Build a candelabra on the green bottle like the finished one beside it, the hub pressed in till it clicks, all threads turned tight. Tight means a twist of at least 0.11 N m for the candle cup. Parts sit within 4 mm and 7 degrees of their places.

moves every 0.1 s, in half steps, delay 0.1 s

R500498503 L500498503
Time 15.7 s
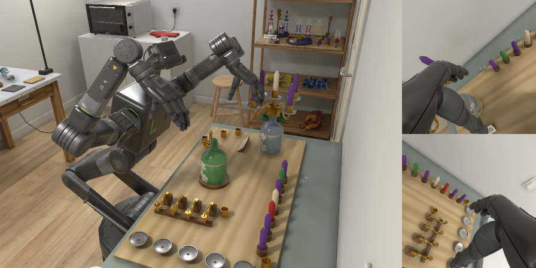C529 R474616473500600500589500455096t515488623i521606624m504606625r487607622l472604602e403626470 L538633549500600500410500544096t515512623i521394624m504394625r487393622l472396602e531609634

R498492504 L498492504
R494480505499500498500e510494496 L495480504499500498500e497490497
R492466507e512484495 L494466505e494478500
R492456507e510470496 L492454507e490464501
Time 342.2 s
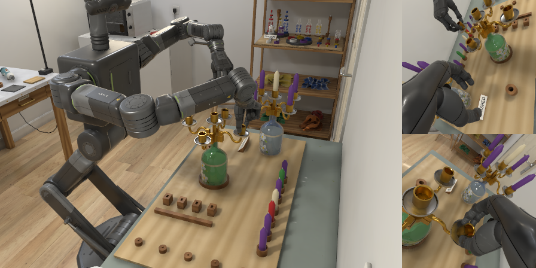C529 R531641509495600501556502582019t515529624i524562626m506565625r490540563l479539557e453605456 L516633589500600500468500595045t515484624i524424625m506423625r490460566l478461559e474593680

R497498500496600501500t501517495i499491497m500491497r500500497l500500498
R500498500496598501500m500491496r500500497l500500498e484452488
R500498500496598501500r500500497l500500498
R499498498496600501500t502518495l500501498
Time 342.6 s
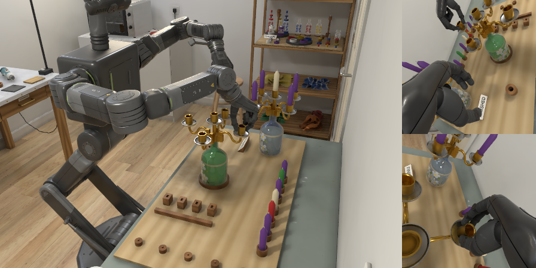C529 R532641509495600501596505529019t515529624i524561625m506564625r490540560l479540554e449596452 L516633589500600500468500595045t515484624i524424625m506423625r490460566l478461559e474593680

R499498498496604501500r500501497l500501498e526454539
R497498500496608501500
R499498498496610501500
R499498498494608502500r499501499l500501499
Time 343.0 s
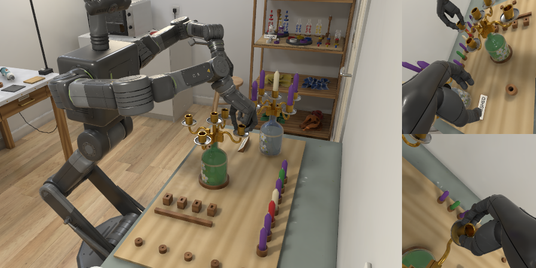C529 R532641509495600502591505459018t515529624i525561625m506565625r490541557l478541552e455589462 L516633589500600500468500595045t515484624i524424625m506423625r490460566l478461559e474593680

R499498498494606502500e551484589
R497498500496582501500
R496498498497544500500r500501499l500500499
R496498498
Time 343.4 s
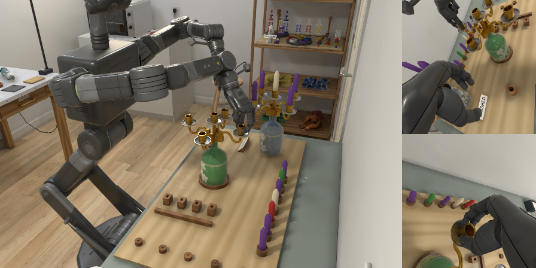C529 R532641509495600501556504417018t515530624i525561625m506565625r490542556l478542551e462587474 L516633589500600500468500595045t515484624i524424625m506423625r490460566l478461559e474592680

hold
hold
hold
hold
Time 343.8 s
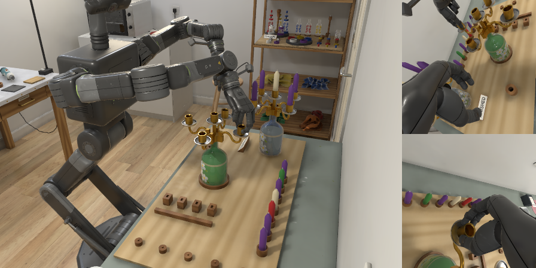C529 R532641508495600502555504417018t515530624i525561625m506565625r490542556l478542551e462587474 L516633589500600500468500595045t515484624i524424625m506423625r490460566l478461559e474592680

R496498501
hold
hold
R494498500501500502500t501516495r500501500
R496498501501498502500t501508498i499496499m500495499
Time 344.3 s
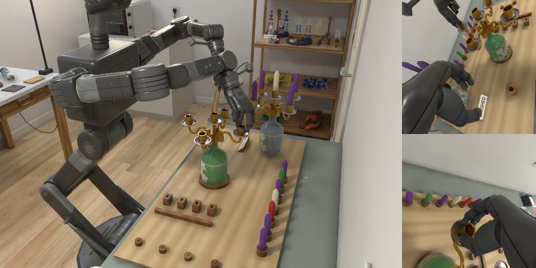C529 R532641509495600502555504417018t515530624i525562625m506565625r490542556l478542551e462587474 L516633589500600500468500595045t515484624i524424625m506423625r490460566l478461559e474592680

R496498501500496500500t500499500i499500500m500499500r500499500
R496498501500492500500i500501500m500501500r500499500
R494498500502482499500t500498500i500501500m500501500
R496498498504452499500t500498500i500501500m500502500
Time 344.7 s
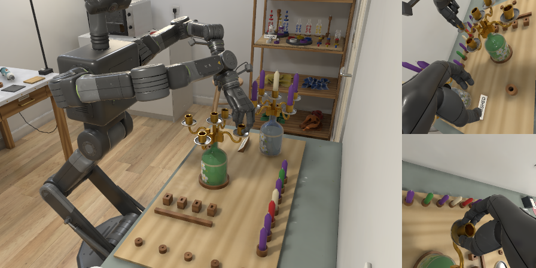C529 R532641509494600501559504419022t515528624i525564626m506567626r490542556l478542551e461587473 L516633589500600500468500595045t515484624i524424625m506423625r490460566l478461559e474592680

R496498498504420499500t500497500i500502499m500503499
R494498500506400498500t500494500i499508499m500507499r500499502l500499501e457512423
R494498500506396498500i499509499m500505500r500499506l501498505
R496498498507396499500i499506500m500502500r500499505l501499504
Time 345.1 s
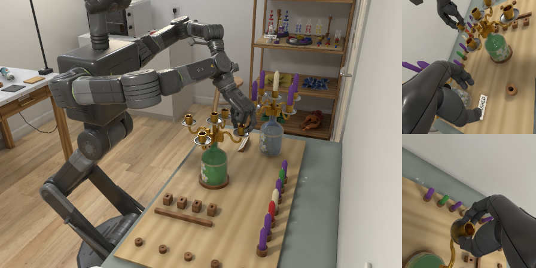C529 R531641509494600501592506461032t515524624i524570625m506572625r490541557l478541551e454589460 L516633589500600500468500595045t515484624i524424625m506423625r490460566l478461559e474592680

R500498497507402499500i500501500l501499506
R502496499506436498500r500500502e479518473
R500496497503472497500r500500502l500499504
Rr500500502l500500502
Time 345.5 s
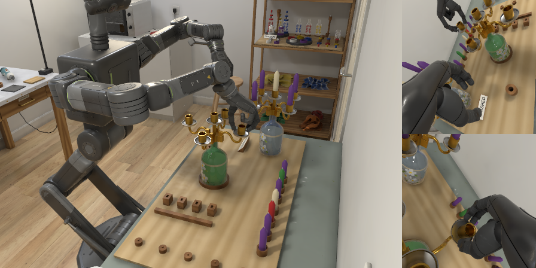C529 R531641509494600501599506513036t515522624i524573625m506573625r490541562l479539557e450594454 L516633589500600500468500595045t515484624i524424625m506423625r490460566l478461559e474592680

Rr500500502
Rr500500502
Rr500500502
hold
R497500497
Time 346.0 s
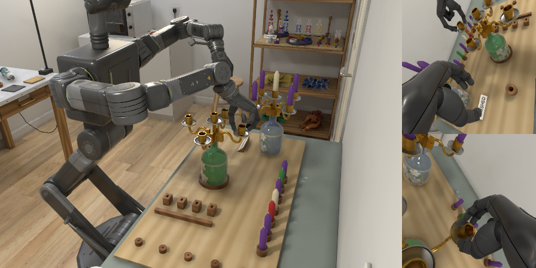C529 R532640509494600502599505516036t515522624i524573625m506573625r490541566l478539559e449594453 L516633589500600500468500595045t515484624i524424625m506423625r490460566l478461559e474592680

hold
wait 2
R499498498500502500500t500505500i500496500m500496500
R499496498502504499500
R499496498502506499500m500496500
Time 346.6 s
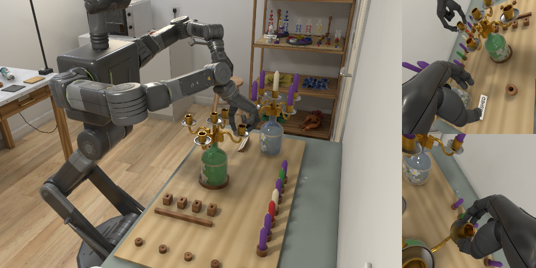C529 R532641509494600502599505515032t515524624i524571625m506571625r490541566l478539559e449594453 L516633589500600500468500595045t515484624i524424625m506423625r490460566l478461559e474592680

R499496498499506498500t500504500i500496500m500496500
R497498500499508498500t500504500m500496500
R497498500500516500500t500499500i500496500m500496500
R497498500498536501500i500496500m500496500
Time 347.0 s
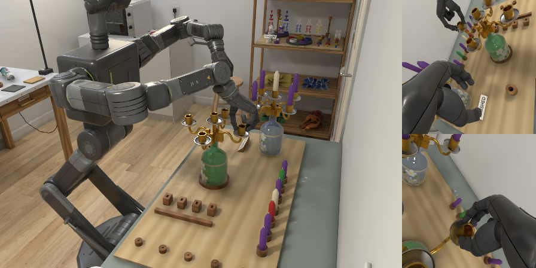C529 R532641509495600502599504510024t515527625i524566625m506566625r490541566l478539559e450593454 L516633589500600500468500595045t515484624i524424625m506423625r490460566l478461559e474592680

R499498498496556501500m500501500
R497498500496566501500i500496500
R496498498496568501500i500496501
R497498497496568501500i499498500e528478544 Le500502500
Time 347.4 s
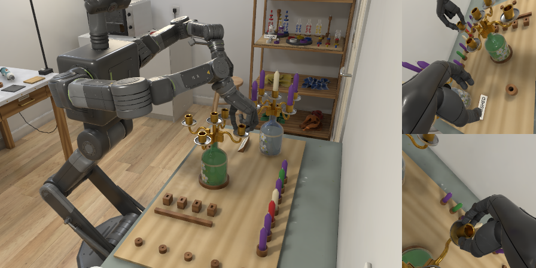C529 R532641509495600502597505478024t515525624i524563625m506566625r490541566l478539559e453591458 L516633589500600500468500595045t515484624i524424625m506423625r490460566l478461559e474592680

R497496497496564501500t500509498i499498499m500495499r500500499l500500499
R499498498497542500500t501518495i498494497m500491497r500500497l500500497
Rt502524492i498490496m500487495l501500497
Rt502518495i499493498m500489496r500500497
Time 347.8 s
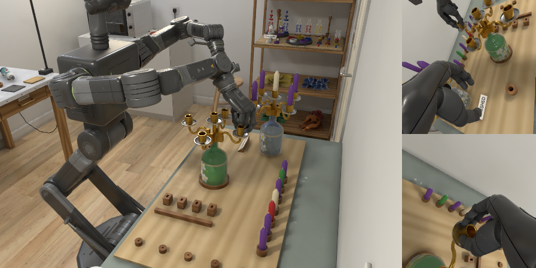C529 R532641509495600502580505441016t516531623i523558624m506566625r490541564l478539558e458588466 L516633589500600500468500595045t515484624i524424625m506423625r490460566l478461559e474592680

Rt500512496i500497499r500500497l501501498
Rl501501498
R496498498500502500500t499512496r500500497l500500498
R496498498500520500500l500500498
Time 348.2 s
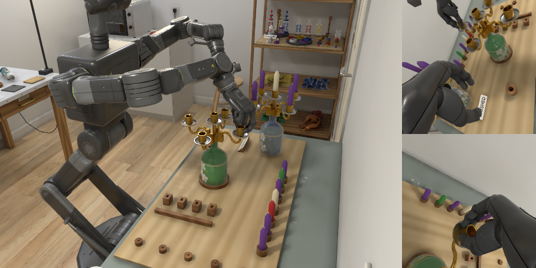C529 R532641509495600501580505441015t517531623i523557624m506565625r490541561l479540555e458588466 L516633589500600500468500595045t515484624i524424625m506423625r490460566l478461559e474592680

R496496498498542501500r500501497l500500498
R496498498498554501500
R496498498496556501500t499512496i499498499r499501498l500501498e526496551 Le500502500
R496498498496556501500t499515495i499497499m499488495r499501498
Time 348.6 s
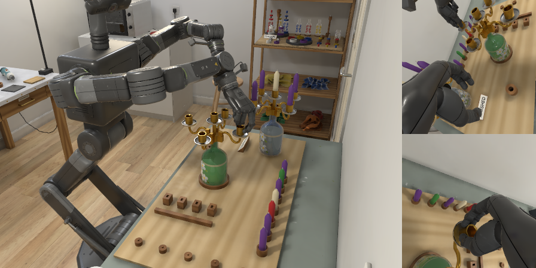C529 R532641508495600502561505421015t516531623i523557624m507566625r490541558l479540553e462587473 L516633589500600500468500595045t515484624i524424625m506423625r490460566l478461559e474592680

R494498500497552503500t500517495i499496499m499487495
R494498500498536501500t501519493i499495498m499486494r500501499l500501499
Rt501518494m499485494
Rt501519493i499494498m499483493
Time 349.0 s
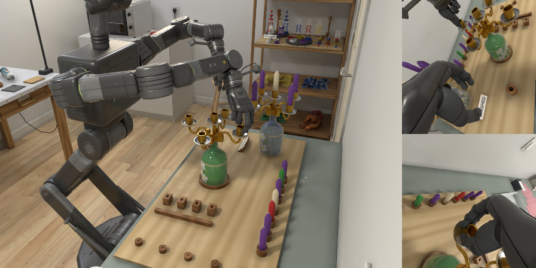C529 R532640508495600501535503406014t515533623i523557624m506566625r490542556l478542551e465588480 L516633589500600500468500595045t515484624i524424625m506423625r490460566l478461559e474592680

Rt501519494r500501500
hold
R496500501500502500500
R496500501500514500500
R494500502500526500500
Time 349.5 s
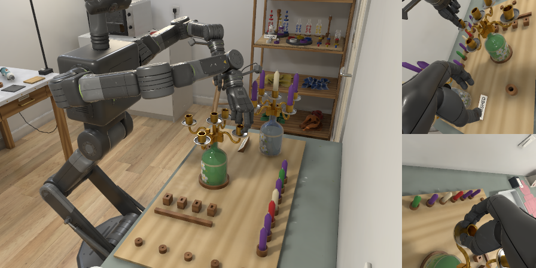C529 R532640508495600501533503406013t515533623i523556624m506566625r490543556l478542551e465588481 L516633589500600500468500595045t515484624i524424625m506423625r490460566l478461559e474592680

R493500501501534502500
R494500502500532503500
R494502502500520503500
R494502502500508500500i500496499
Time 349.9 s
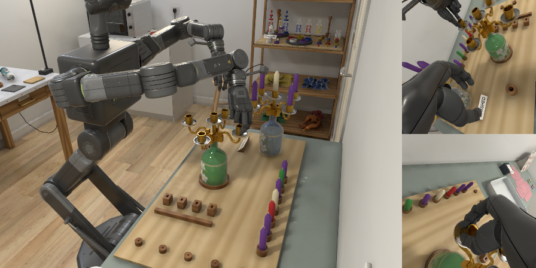C529 R532640508495600501513502401013t515533623i523555623m507567625r490543556l478542551e467589486 L516633589500600500468500595045t515484624i524424625m506423625r490460566l478461559e474592680

hold
hold
R494502502501500502500
R494502502501510502500i499498499m499482492
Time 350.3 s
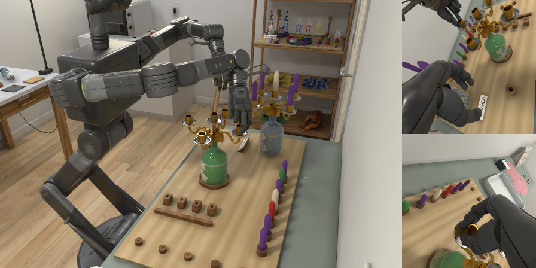C529 R532640508495600501511502401012t515533623i524555624m507567625r490543556l478542551e467589486 L516633589500600500468500595045t515484624i524424625m506423625r490460566l478461559e474592680

R493502504501520502500
R493502504500518500500
hold
hold
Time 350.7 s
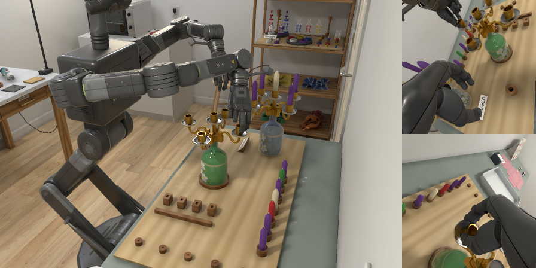C529 R532640508495600501501501400013t514533623i523555623m508567625r490543556l478542551e468590489 L516633589500600500468500595045t515484624i524424625m506423625r490460566l478461559e474592680

Rt504518493m498481492
hold
hold
R497498500500500500500
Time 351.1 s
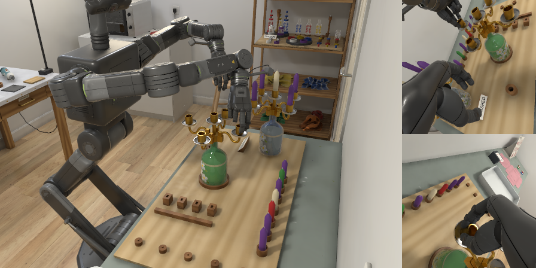C529 R532640508496600501500501400012t515534623i523555624m507567625r490543556l478542551e468590489 L516633589500600500468500595045t515484624i524424625m506423625r490460566l478461559e474592680

hold
hold
hold
Rt497514495i499495498m498482492
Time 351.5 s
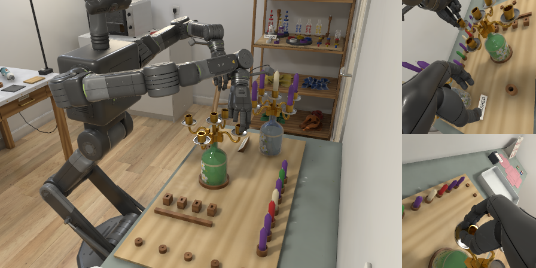C529 R532640507496600501500501400007t520537622i523553623m507565625r490543556l478542551e468590489 L516633589500600500468500595045t515484624i524424625m506423625r490460566l478461559e474592680

R494500502t498510497i499497499m499487495
R494502505503496500500t499503499i500499500m500496499
R492504507504492502500t500499500i501503501m501501500
R492504507503488503500t500498500i501504501m501502500
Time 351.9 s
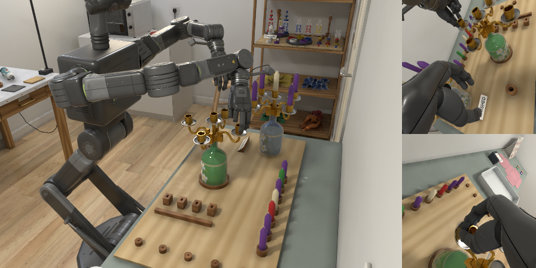C529 R532640507496600501501501400007t520537622i522552623m506566625r490543556l478542551e468590489 L516633589500600500468500595045t515484624i524424625m506423625r490460566l478461559e474592680

R493502504501482502500t499497500i500504500m500501500
R494502502503470500500t499497500i500503500m500500499e489480478 Le500500500
R494502502504452499500t498492501i500509501m500503500r500499502l500499501
R493500504506424500500t497488502i501517502m500508500r500497503l500498504e472476437
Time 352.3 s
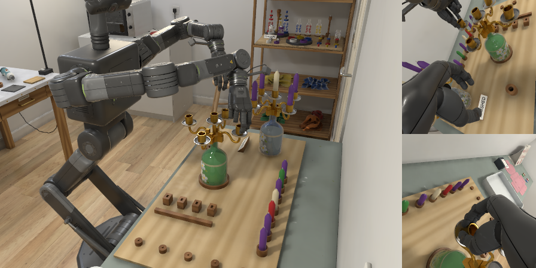C529 R532640508495600501516502401015t520534622i523558623m507570625r490543556l478542551e466587484 L516633589500600500468500595045t515484624i524424625m506423625r490460566l478461559e474592680

R493500504507398499500t497488502i500519501m499509500r500497505l501497504
R494500502507386499500t497492501i499516500r500499506l501499505
R494500500509384498500t498495500i500504500m499500500
R494500500507384499500i500497501m500496500r500500504l500500503
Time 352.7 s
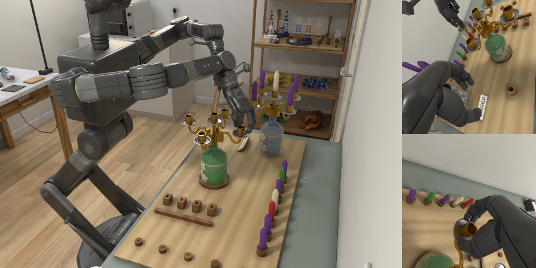C529 R531641509494600501575506434043t516521624i523579625m506579625r490540562l479539556e458587466 L516633589500600500468500595045t515484624i524424625m506423625r490460566l478461559e474592680

R494498500507386499500
R496498498507390496500r500500502l500500502e456530437
R496498498507392496500m500499500
R497498497507396496500
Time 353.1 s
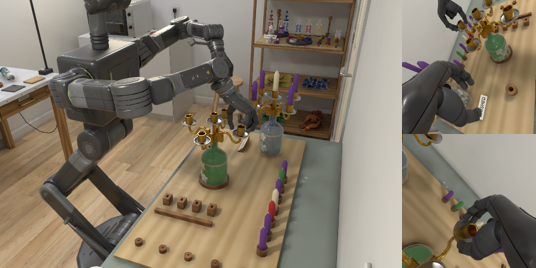C529 R530641509494600500600506504040t516520624i523575626m506575625r490540565l478539559e449593453 L516633589500600500468500595045t515484624i524424625m506423625r490460566l478461559e474593680

R499498498506400498500
R499498498506402498500
R500496500506400498500e528558526
R499498498507410496500e534558536
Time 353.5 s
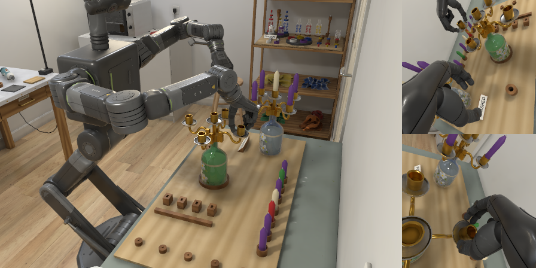C529 R531641509494600500575504566040t516519624i523574626m506575625r490540566l478539559e451603454 L516633589500600500468500595045t515484624i524424625m506423625r490460566l478461559e474593680

R497500500506444498500
R496500498502478499500
hold
hold
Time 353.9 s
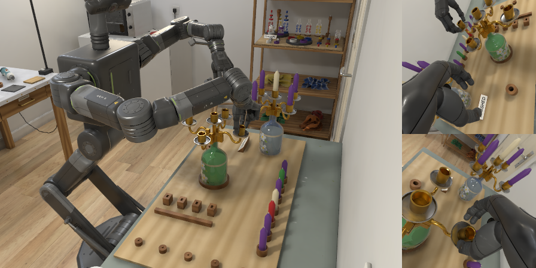C529 R531641509495600501549501587040t516519624i523574626m506575625r490540566l478539559e454607457 L516633589500600500468500595045t515484624i524424625m506423625r490460566l478461559e474592680

R499496496500504500500i500498499m500499500
R502494493t499504500i500494499m500495500
R500496494500506500500i500495500
R497496497500506500500m500495500
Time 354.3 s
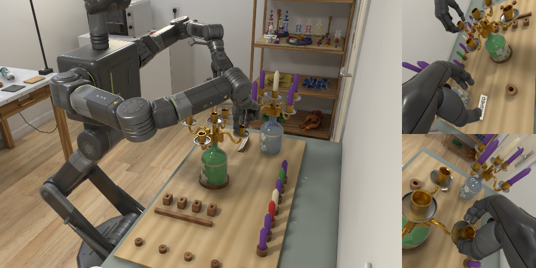C529 R531641508495600501550502587035t515521624i523571625m506572625r490540566l478539559e454607457 L516633589500600500468500595045t515484624i524424625m506423625r490460566l478461559e474592680

R496498498500506500500t500503500i500496500m500495500
R497498497500506500500t500503500i500495500m500495500
R497498500500508500500t500503500i500495500m500495500
R497498500500514500500t500503500i500496500m500495500
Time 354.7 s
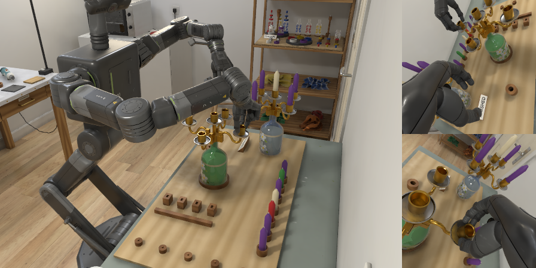C529 R531641508495600501553502585027t515524624i523566625m506566625r490540566l478539559e453607456 L516633589500600500468500595045t515484624i524424625m506423625r490460566l478461559e474592680

R497498500499532498500t500503500i500495500m500498500
R497498497497550500500t500499500i500495500m500501500
R497498497497560500500i500495500
R499498498497560500500t501506499i500499499m500496498
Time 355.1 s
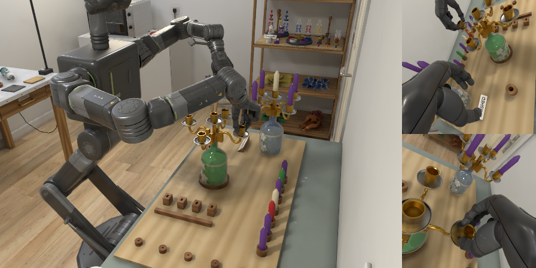C529 R531641508495600501573503568023t515525624i524561626m506565626r490540566l478539559e450605453 L516633589500600500468500595045t515484624i524424625m506423625r490460566l478461559e474592680

R499498498498552501500t502517496i499496498m500491497r500500498l501500498
R499498498498542501500t503525493i498492497m500488496r500500497
R499496498498526501500t502517495i499494498m500491497l501500497
Rt502517495i499494498r500500497
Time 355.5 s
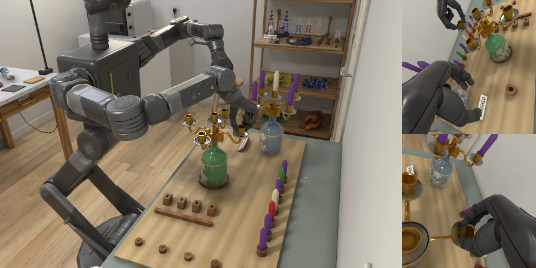C529 R531641508495600501591504541018t514528624i523559625m507564625r490540564l479539557e449602452 L516633589500600500468500595045t515484624i524424625m506423625r490460566l478461559e474592680

Rt503520494i499493497m499489495r500500497l501500498
Rt504522493i498492497m499488495r500500497l500500498
Rt504523492r500500497l500500498
R499498498500506500500m499488495l500500498
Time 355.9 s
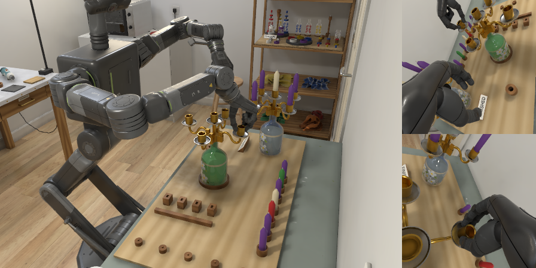C529 R531641508495600501592504539018t514528624i523558624m507563625r490540560l479540554e449602452 L516633589500600500468500595045t515484624i524424625m506423625r490460566l478461559e474592680

R499498498500524500500r500501497l500501498e503484503
R500498497497540500500
R500498497497550500500
R500498497497546500500t506523493m499487495r499501499l500501499
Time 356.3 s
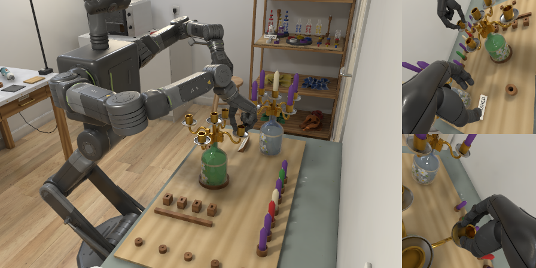C529 R531641508495600501598505518017t512528624i523557624m507564625r490541557l479541552e449599452 L516633589500600500468500595045t515484624i524424625m506423625r490460566l478461559e474592680

R500498497498530501500
R500498497
Rt508524492i499495498m499487494r500501499l500501499
hold
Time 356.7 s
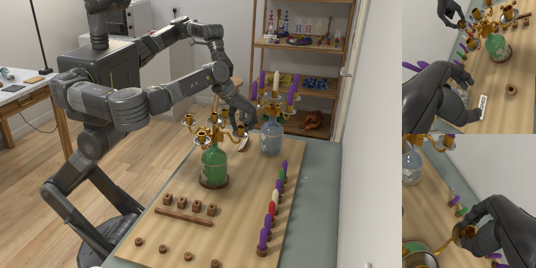C529 R531641508495600501600505505017t512528624i523557624m506564625r490542556l478542551e450598454 L516633589500600500468500595045t515484624i524424625m506423625r490460566l478461559e474592680

Rt507522493m499488495
R499496498500494500500t503510498i500498499m500495498
R499496498500484500500t499500500i500501500m500500501r500499501l500499501
R499496498500480500500t500499500m500501500
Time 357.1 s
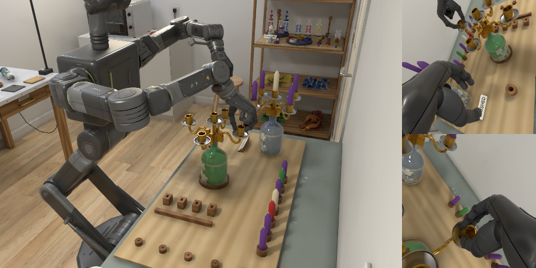C529 R531641508495600501599505510019t512527624i523557624m506564626r490542556l478542551e450598453 L516633589500600500468500595045t515484624i524424625m506423625r490460566l478461559e474592680

R499496498500482500500t500499500i500502500m500502500
R497494497500488500500t500499499i500502500m500503499
R497488497t499497499i500504500m500504500
R497480500t501493500i500514501m500507500r500500502l501500501
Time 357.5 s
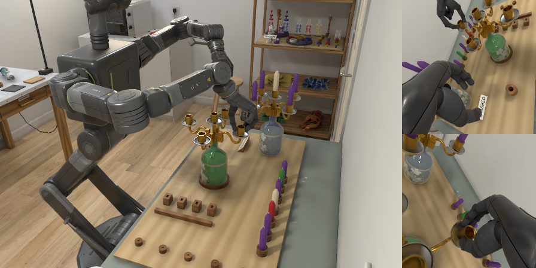C529 R531640508494600500598505518025t512524624i523561624m506567625r490541557l478541552e450599453 L516633589500600500468500595045t515484624i524424625m506423625r490460566l478461559e474592680

R497470500t502494500i500514500m500506500r500499506l501497503
R511468482503502500500t502498501i500509501l501498504e498484501
R533470458506504498500r500500503l501498503e498486501
R557498440509506498500t501502500r500500502e511508509
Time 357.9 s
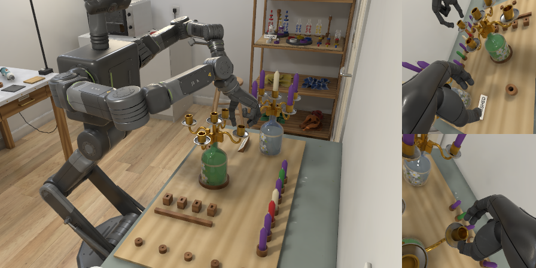C529 R534634505495600502598505517039t514519624i523574625m506573625r490540562l479539556e450596453 L516633589500600500468500595045t515484624i524424625m506423625r490460566l478461559e474592680

R571538435510508499500t501501500r500500502l500500502e516534515
R578582443511512498500r500500502l500500502e527554525
R578602453512514495500r500500502
R575614458512518495500r500500502l501500502
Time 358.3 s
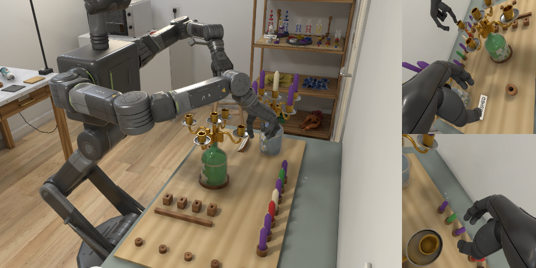C529 R550647494496599510599503511038t515520624i523573626m506573625r490540565l479539558e454605458 L516633589500600500468500595045t515484624i524424625m506423625r490460566l478461559e474592680

R573616455512520495500
R558606460509518495500
R540592470506514495500l500501501
R520564483
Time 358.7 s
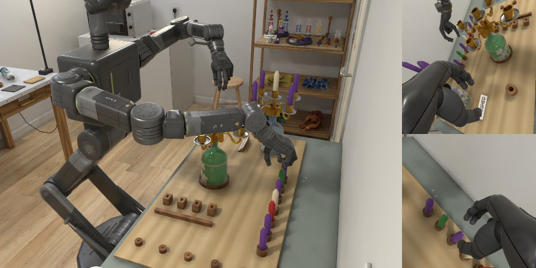C529 R562668487499599517600501499038t515520624i523573626m506573625r490540566l479539559e460617468 L516633589500600500468500595045t515484624i524424625m506423625r490460566l478461559e474592680

R506544492
R500522497
hold
hold
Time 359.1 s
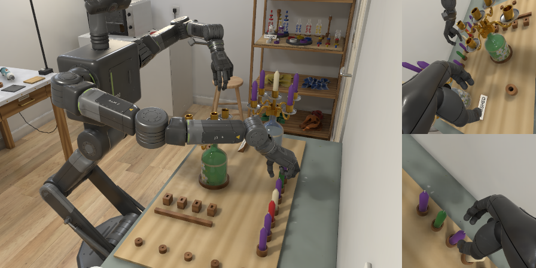C529 R563675486501598517600500498038t515520624i523573626m506573625r490540566l479539560e461620471 L516633589500600500468500595045t515484624i524424625m506423625r490460566l478461559e474592680

R497498500
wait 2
R497514497t500501500i500498500m500499500
R497530497501502502500t500505500i500494500m500495500
R497540500
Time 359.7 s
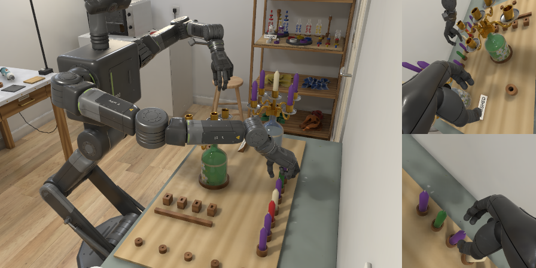C529 R563677486500599517600500498037t515521624i523572626m506573625r490540566l479539560e461622472 L516633589500600500468500595045t515484624i524424625m506423625r490460566l478461559e474592680

R499538498t500505500i500494500m500495500
R497530500t500504500i500494500m500495500
R497518500t500504500i500494500m500495500
R497508497t500504500i500494500m500495500
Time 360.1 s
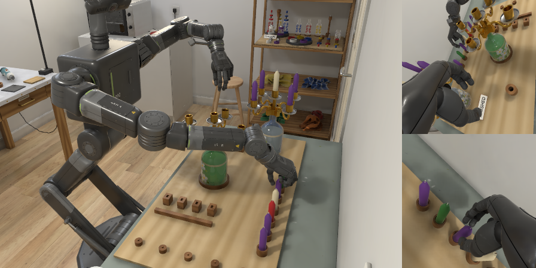C529 R563684486500598518600501497023t515527624i523564626m506566625r490540566l479539560e462625474 L516633589500600500468500595045t515484624i524424625m506423625r490460566l478461559e474592680

Rt500504500i500494500m500495500
R497498500t500504500i500494500m500495500
Rt500499500i500498499m500495500
Rt500502500i500497499m500499500
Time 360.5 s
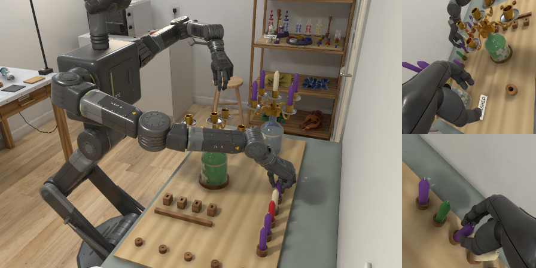C529 R563685486500598518600500497015t515529625i524558626m506560626r490540566l479539560e462625475 L516633589500600500468500595045t515484624i524424625m506423625r490460566l478461559e474592680

Rt501508498i500496499m500498499r500500499l500500499
Rt501514496i499494498m500497498r500500497l500500497
R497496500t501511497i499495498
R497488500t501511497i499494498m500495498r500500497l501500497
